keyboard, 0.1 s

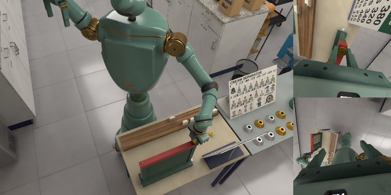R -362 504 795, -5 99 -14, -75 6 66, 110. L 258 1067 523, 1 100 0, 49 0 -87, 26. Base. Camera 1364, 0 79 61, 100 0 0

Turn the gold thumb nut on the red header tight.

L> q1 x11
